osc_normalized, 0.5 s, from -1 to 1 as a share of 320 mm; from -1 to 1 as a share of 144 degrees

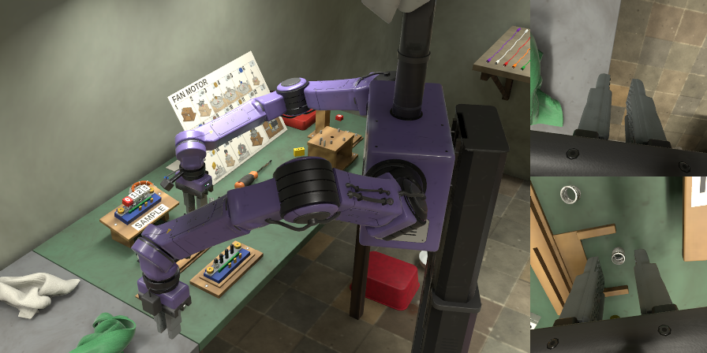R 575 -133 861, -1 0 -100, 90 -44 -1, 32. L 497 385 960, 0 0 -100, -90 43 0, 19. Base. Camera 159 1236 1916, 13 -82 -55, -99 -15 -1

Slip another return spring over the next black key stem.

[-0.003, -0.003, -0.058, 0.000, 0.000, 0.000, 0.31, 0.000, 0.000, 0.000, 0.000, 0.000, 0.000, 0.60, 0.000, 0.000, 0.000]
